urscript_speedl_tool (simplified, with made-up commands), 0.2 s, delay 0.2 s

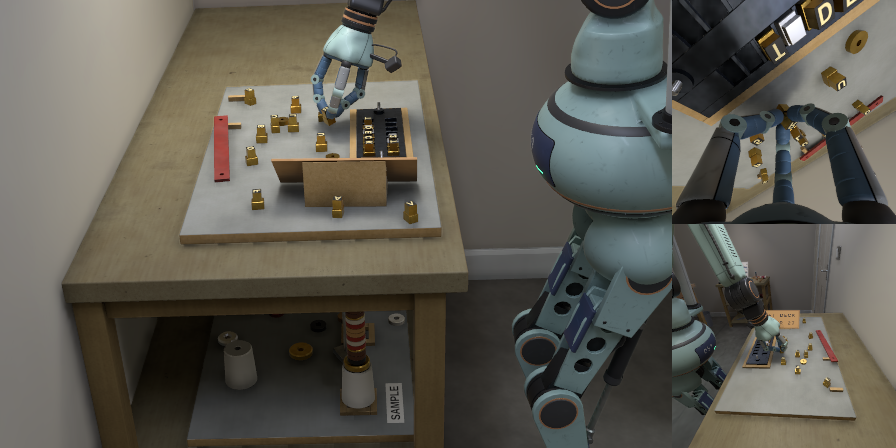R -37 663 1608, -34 92 -20, -82 -39 -42, 9, tips 0 -10 145, 13 5 146, -13 6 146. Base. Camera 722, -2 49 87, 100 4 0

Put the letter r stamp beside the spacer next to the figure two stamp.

speedl(in_tool([-0.001, -0.008, 0.014, 0.00, 0.00, 0.00]), a=5)
rq_move(255)
set_thumb([0.000, 0.000, 0.000])
set_index([0.000, 0.000, 0.000])
set_middle([0.000, 0.000, 0.000])
set_base([0.000, 0.000, 0.00])
